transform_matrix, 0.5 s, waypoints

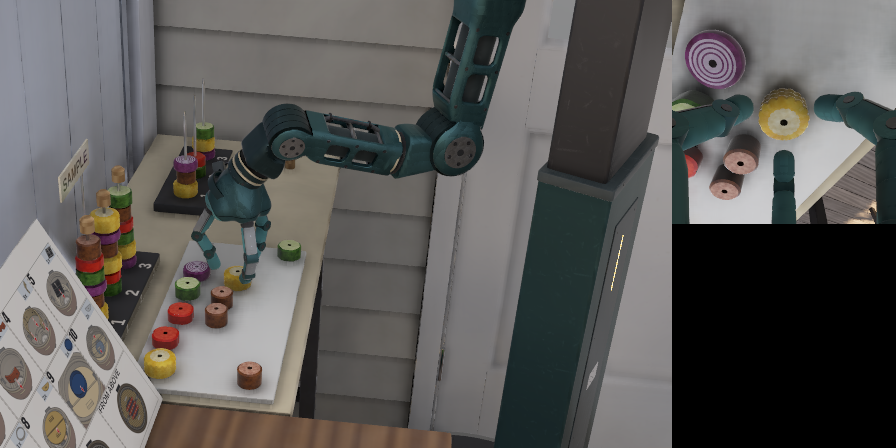R 341 263 50, 0 0 -100, -91 -41 0, 53, tips 0 -35 152, 30 17 152, -29 17 153. Base. Camera -451 1400 894, 42 -77 -48, -86 -51 6
matrix: 0.411 -0.911 0.003 0.341 -0.911 -0.411 -0.003 0.263 0.004 -0.001 -1.000 0.050; gripper: 0.053; thumb: 0.000 -0.035 0.152; index: 0.030 0.017 0.152; middle: -0.029 0.017 0.153
base: 0.000 0.000 0.000

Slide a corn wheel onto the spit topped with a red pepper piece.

matrix: 0.408 -0.913 0.002 0.341 -0.913 -0.408 0.002 0.263 -0.001 -0.003 -1.000 0.031; gripper: 0.024; thumb: 0.000 -0.028 0.152; index: 0.021 0.012 0.153; middle: -0.023 0.014 0.153
